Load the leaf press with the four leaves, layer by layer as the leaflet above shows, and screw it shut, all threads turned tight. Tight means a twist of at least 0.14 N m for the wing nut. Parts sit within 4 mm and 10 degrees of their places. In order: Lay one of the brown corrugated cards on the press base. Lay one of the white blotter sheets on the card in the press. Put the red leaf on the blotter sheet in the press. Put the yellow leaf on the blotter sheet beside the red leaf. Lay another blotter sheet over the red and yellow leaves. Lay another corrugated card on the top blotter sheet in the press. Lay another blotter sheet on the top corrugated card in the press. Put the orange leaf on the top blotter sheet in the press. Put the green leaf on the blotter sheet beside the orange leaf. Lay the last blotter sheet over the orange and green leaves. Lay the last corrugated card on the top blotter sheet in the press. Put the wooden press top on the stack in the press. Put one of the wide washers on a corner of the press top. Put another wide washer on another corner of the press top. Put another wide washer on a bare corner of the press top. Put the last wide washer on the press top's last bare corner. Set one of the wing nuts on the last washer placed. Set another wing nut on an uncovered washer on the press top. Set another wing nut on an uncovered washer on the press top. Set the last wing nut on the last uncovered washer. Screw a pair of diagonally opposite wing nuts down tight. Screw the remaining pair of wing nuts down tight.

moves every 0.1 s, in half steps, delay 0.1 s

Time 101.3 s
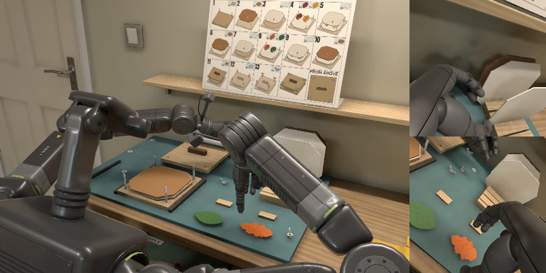C522 R524610432500600500534500594063t515508624i524585626m506586625r491540566l479539559e561594353 L536611504573554459451500413034t515478624i524429626m506429626r490460566l478461559e409594495

L514504488t500489500i500507499
L519504485t500496500i500506499
L521506484t500497500
L522506486t500499499i500501500m500502499
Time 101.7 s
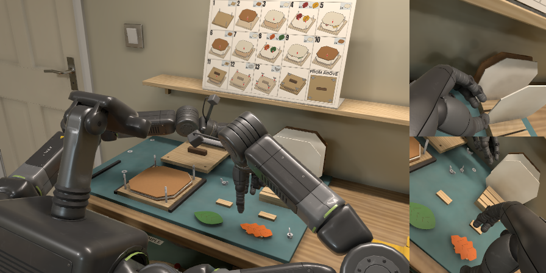C522 R524610432500600500534500594063t515508624i524585626m506586625r491540566l479539559e561594353 L540613502573554459451500413015t515469624i524439625m506439625r490460566l478461559e413594494

L522504486t501492498i499504499m500505498r500500498l501499498e528498489
L521502484t500499500i499500500m500501500r500499500l501500500
L519500485t501495499i500502499m500502499r500500499l500500499
L515502489t500502501i501499501m500497501r500500501l500500501
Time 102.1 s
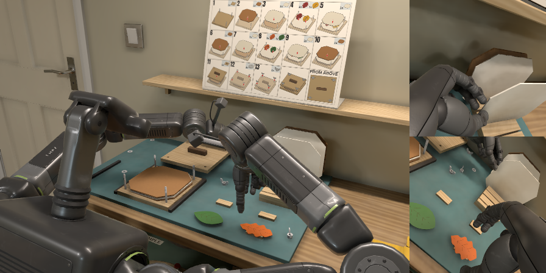C522 R524610432500600500534500594063t515508624i524585626m506586625r491540566l479539559e561594353 L545614499573554459451500413008t515465623i523441625m506442624r490460565l479461559e418594492

L506500494t500499500i501500500m501500500
Lt500495498i499503499m500502499r500499498l500499498
Lt499502501i500499501m500499501r500500501l500500501
Li500498501m500498501r500500501
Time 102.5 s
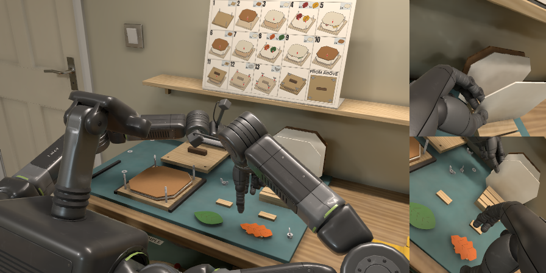C522 R524610432500600500534500594063t515508624i524585626m506586625r491540566l479539559e561594353 L546614498573554459451500413005t515462623i523442625m506442624r490459565l478460558e419594492

R499500498t500502500i500498500m500498501 Lt500503502i500500501m500501501
R505514504500504500500i499500500m500499500 Lt500496500i500505500m500505500
R514532508500510500500i500499500m500498500 Lt500494500m500505500
R525558516500518500500t500502500m500499500 Lt500494500i500506500m500505500
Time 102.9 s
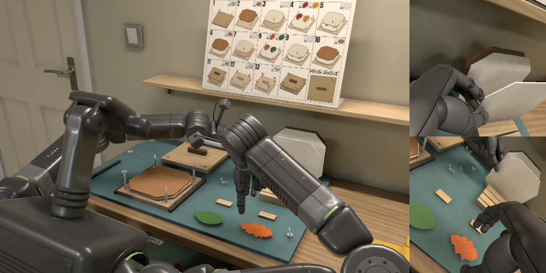C522 R525613433500600500536500593060t515509624i523585626m506584625r491540566l479539559e561596352 L546614498573554459451500413003t515462624i524444626m506445625r490460566l478461560e419594492

R532574521500522500500r499500499l500500499 Lt500495500i500506500m500505500
R529566518500520500500t500501500i500499500r499500500l500500501 Lt500497499i500502499m500502499l500500499
R520546512499514498500l500500501 Lt501489495i499504497m499504496r500500498l501500498
R509520504t500499500r500500501 L491492500t502481492i498506496m499507495r500500497l501500497
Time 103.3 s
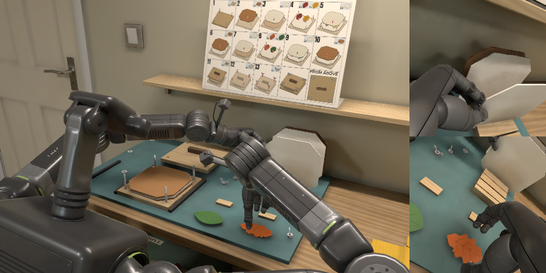C522 R532627437500600500549501587058t515511624i524584626m506584625r490540566l478539560e563601352 L546614498573554459451500413000t515460624i524447625m506446625r490460566l479461559e419594492

R500504500 L484484504t502481491i498508496m499509495r500500497
L469474515t502483493r500500497l501500497
L455470523r500500497
L438470533r500500497l500500498
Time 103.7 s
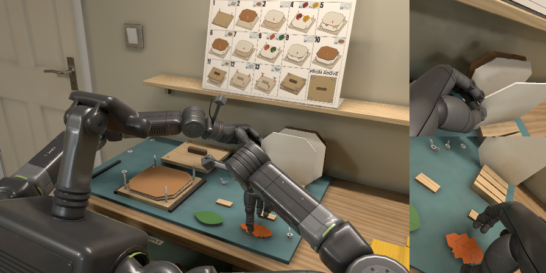C522 R532628437500600500549500587059t515510624i524584626m506584625r490540566l478539560e563601352 L541610501573554459451500413000t515459624i524447625m506447624r490460562l479461556e414593494

L424472540r500500497l500500498e433496519
L412474547
L407476550499502503500r500499497l500499498
L404474549494502506500
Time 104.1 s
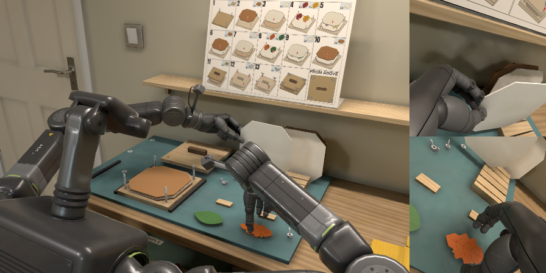C522 R532628437500600500549500587059t515510624i524584626m506584625r490540566l478539560e563601352 L524605511573555459451499413000t515459624i524447625m506447624r490460559l479460553e399593498

L403468548488500507500e434506510
L409464535478500514500r500499499l500499499
L419466520471500521500
L430474498462498526500
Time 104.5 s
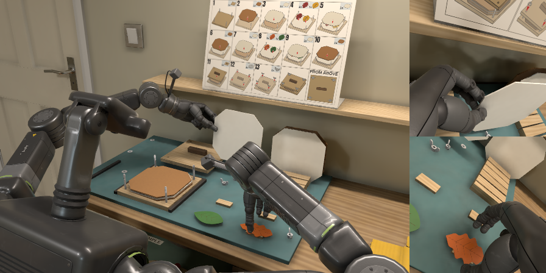C522 R532628437500600500549500587059t515510624i524584626m506584625r490540566l478539560e563601352 L505599518568555451452482414000t515459624i524447625m506447624r490458557l478459552e388593499

L436482483458498531500r499499499l500499499
L440484474454498533500
L441486473453498535500e509474492
L441488473453498535500e512478493
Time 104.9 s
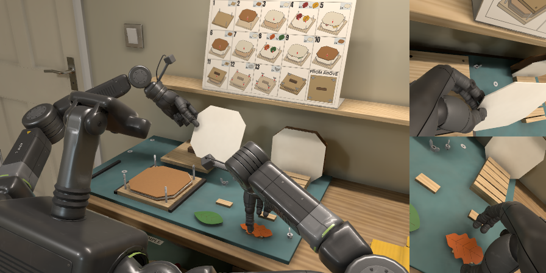C522 R532628437500600500549500587059t515510624i524584626m506584625r490540566l478539560e563601352 L492596514557550435462446425000t515459624i524447625m506447624r490458556l478458551e386588497

L441494473455496534500e511482491
L439506477458494535500
L436514481460494534500
L435522482461494533500
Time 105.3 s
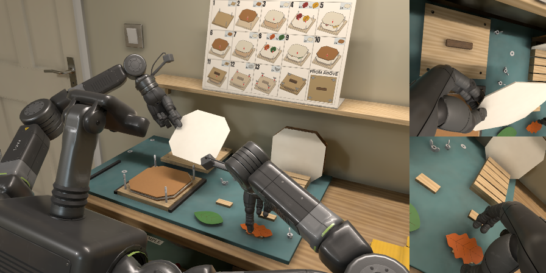C522 R532628437500600500549500587059t515510624i524584626m506584625r490540566l478539560e563601352 L479596508548541422481418445000t515459624i524447625m506447624r490458556l478458551e385586496

L433526483464492534500
L432526481465492536500
L432526481464492534500
L435526482466492533500e477510504
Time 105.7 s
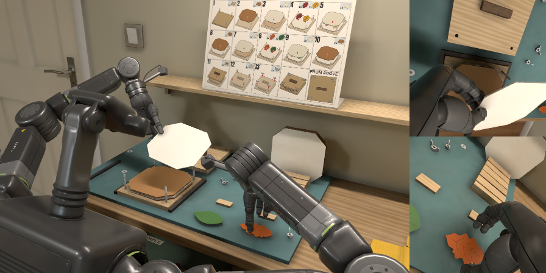C522 R532628437500600500549500587059t515510624i524584626m506584625r490540566l478539560e563601352 L465600504544530416505405468000t515459624i524447625m506447624r490458556l478458551e380589497

L441524485468492529500
L455516486476496523500
L472508491486498515500
L485504494
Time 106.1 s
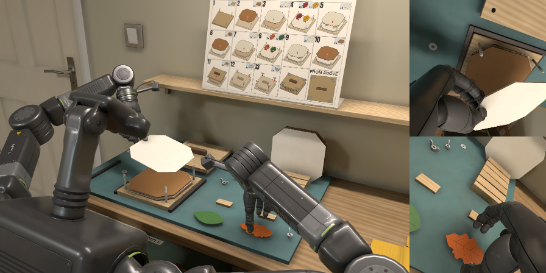C522 R532628437500600500549500587059t515510624i524584626m506584625r490540566l478539560e563601352 L455604502544522413522403486000t515459624i524447625m506447624r490458556l478458551e376591497

L494502497497500502500
hold
L500498500500500500500
hold
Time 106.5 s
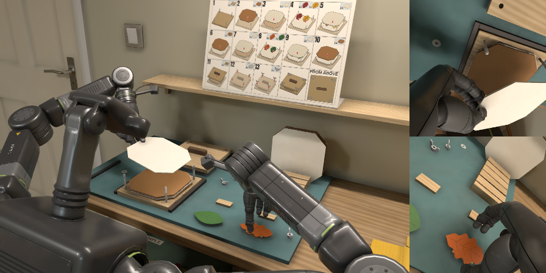C522 R532628437500600500549500587059t515510624i524584626m506584625r490540566l478539560e563601352 L454604501543522413523403487000t515459624i524447625m506447624r490458556l478458551e376591498

hold
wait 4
L500498496
hold
L499498498
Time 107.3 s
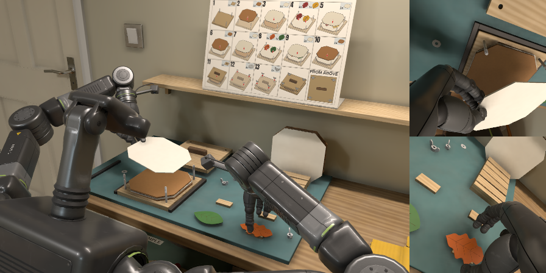C522 R532628437500600500549500587059t515510624i524584626m506584625r490540566l478539560e563601352 L455604501543522413523403487000t515459624i524447625m506447624r490458556l478458551e376591497

hold
L497500499
L497510502
L493524504503498501500
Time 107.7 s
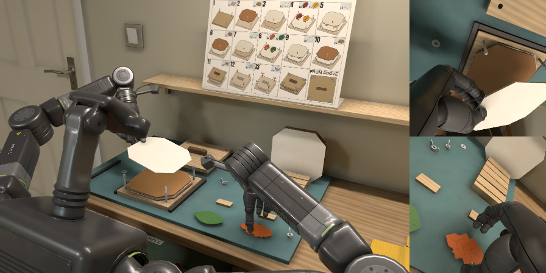C522 R532628437500600500549500587059t515510624i524584626m506584625r490540566l478539560e563601352 L455605501543522413523403487000t515459624i524447625m506447624r490458556l478458551e376591498

R500504500 L492542507
R500508500 L493552504
R500514500 L497554502
R500518500 L497546499e493518504
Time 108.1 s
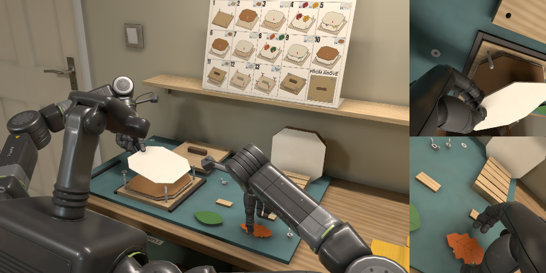C522 R532630437500600500549500587059t515510624i524584626m506584625r490540566l478539560e563602352 L454616503544523413523404486000t515459624i524447625m506447624r490458556l478458551e373596499

R499520498 L497530499e497508502
R499516498 L497516499
R499512498 L499506498
R499508498
